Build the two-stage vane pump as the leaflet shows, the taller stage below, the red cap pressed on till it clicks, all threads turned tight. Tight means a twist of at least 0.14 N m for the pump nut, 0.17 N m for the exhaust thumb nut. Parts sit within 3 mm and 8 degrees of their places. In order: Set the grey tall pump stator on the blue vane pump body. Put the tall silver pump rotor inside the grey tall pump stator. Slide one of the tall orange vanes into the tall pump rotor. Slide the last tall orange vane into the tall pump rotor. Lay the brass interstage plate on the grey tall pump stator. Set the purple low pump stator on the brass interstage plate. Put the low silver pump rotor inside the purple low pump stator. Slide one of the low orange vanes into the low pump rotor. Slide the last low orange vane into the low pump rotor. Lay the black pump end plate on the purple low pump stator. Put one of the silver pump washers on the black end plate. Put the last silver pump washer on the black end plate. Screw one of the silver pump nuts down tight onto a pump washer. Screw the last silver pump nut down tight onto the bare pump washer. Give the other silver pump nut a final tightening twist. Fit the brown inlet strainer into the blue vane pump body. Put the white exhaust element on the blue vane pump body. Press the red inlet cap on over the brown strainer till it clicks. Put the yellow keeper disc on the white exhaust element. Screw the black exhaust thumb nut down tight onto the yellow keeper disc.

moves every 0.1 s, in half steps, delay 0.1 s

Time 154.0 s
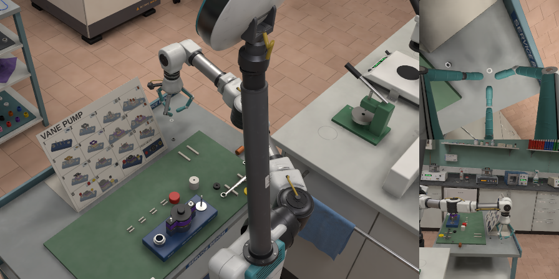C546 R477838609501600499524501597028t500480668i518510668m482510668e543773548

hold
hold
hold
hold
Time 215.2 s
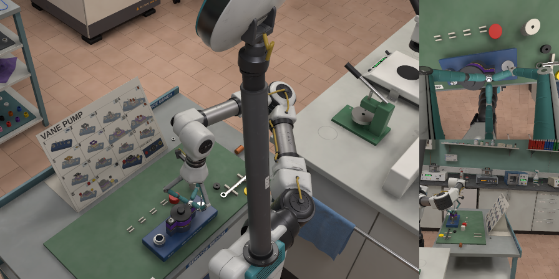C546 R500820486495600493596507526016t500485668i512507668m487507668e566761550

R500498497508364509500
R502498496506400508500
hold
R500498497501476502500
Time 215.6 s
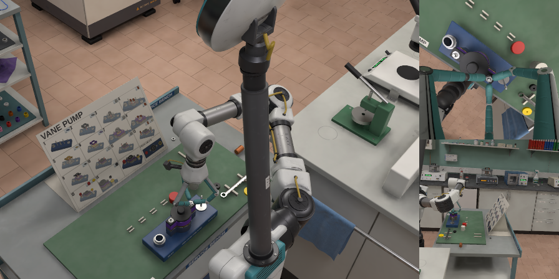C546 R500820486494600493553509584016t500485668i512507668m487507668e565765551

hold
hold
hold
hold
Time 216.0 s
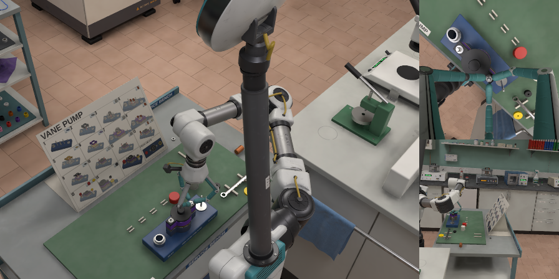C546 R500820486494600493544509589016t500485668i512507668m487507668e565766551

R500504497
R499508498t500503500i497498500m503499500
R499508498t500505500i495497500m505497500
Rt500505500
Rt500505500i495497500m500499500
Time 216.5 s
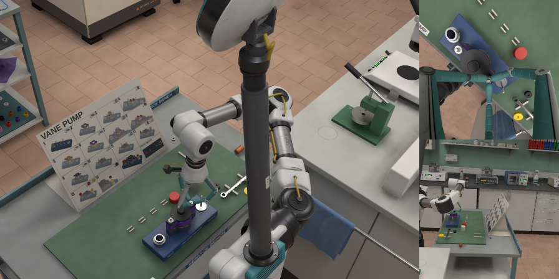C546 R499821486494600493544509589009t500489668i509505668m490506668e565767551

Rt500504498i494497497m505497497
hold
R500500497502504499500t500502498i495497496
R499500496500524497500t500503498m506497497
R499500496497546497500i494497496m507497497
